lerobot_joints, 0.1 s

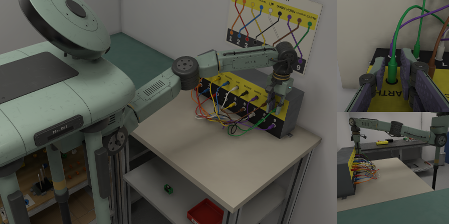R joints -3 108 95 45 -104 -97 -44, 870 -227 145, 5 0 -100, -4 100 0, 21. Torso joints 618. Base. Camera -312 -832 997, 57 58 -58, 73 -68 3
{"j1.pos": -3.2, "j2.pos": 107.6, "j3.pos": 94.5, "j4.pos": 44.6, "j5.pos": -103.5, "j6.pos": -97.2, "j7.pos": -44.0, "grip.pos": 18, "t1.pos": 618.1, "forward.pos": 0.0, "left.pos": 0.0, "turn_left.pos": 0.0}

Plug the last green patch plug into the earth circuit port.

{"j1.pos": -3.1, "j2.pos": 107.7, "j3.pos": 94.4, "j4.pos": 44.4, "j5.pos": -103.6, "j6.pos": -97.4, "j7.pos": -43.9, "grip.pos": 19, "t1.pos": 618.2, "forward.pos": 0.2, "left.pos": -0.1, "turn_left.pos": 0.0}
